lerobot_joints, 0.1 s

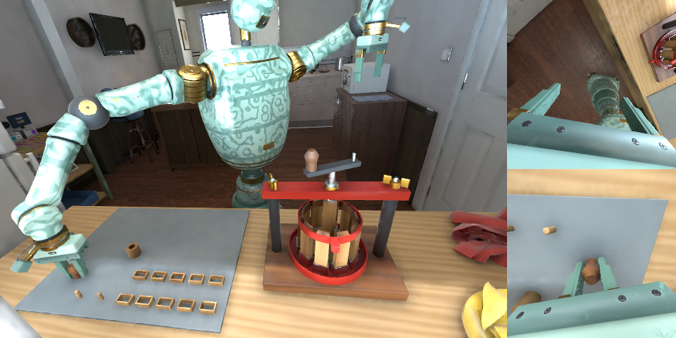R joints 69 90 -129 55 -52 49 -41, 158 -742 23, 0 0 -100, -50 -87 0, 27. L joints 138 53 -109 111 158 -118 95, 398 256 428, 0 0 -100, 0 -100 0, 110. Torso joints 376. Base. Camera 840 -555 543, -73 49 -47, 59 80 -9
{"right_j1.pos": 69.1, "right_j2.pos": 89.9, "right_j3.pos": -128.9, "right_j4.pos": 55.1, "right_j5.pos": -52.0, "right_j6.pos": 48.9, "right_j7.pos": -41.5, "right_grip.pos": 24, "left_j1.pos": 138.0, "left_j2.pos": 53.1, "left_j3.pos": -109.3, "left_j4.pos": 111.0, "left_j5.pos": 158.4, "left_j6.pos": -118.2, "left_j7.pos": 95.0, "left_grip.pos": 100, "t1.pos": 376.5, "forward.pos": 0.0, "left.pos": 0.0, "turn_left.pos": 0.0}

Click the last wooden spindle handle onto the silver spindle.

{"right_j1.pos": 70.0, "right_j2.pos": 91.1, "right_j3.pos": -127.6, "right_j4.pos": 56.3, "right_j5.pos": -55.5, "right_j6.pos": 49.7, "right_j7.pos": -39.9, "right_grip.pos": 1, "left_j1.pos": 138.0, "left_j2.pos": 53.2, "left_j3.pos": -109.3, "left_j4.pos": 111.1, "left_j5.pos": 158.4, "left_j6.pos": -118.2, "left_j7.pos": 95.0, "left_grip.pos": 100, "t1.pos": 376.4, "forward.pos": -0.1, "left.pos": -0.1, "turn_left.pos": 0.0}
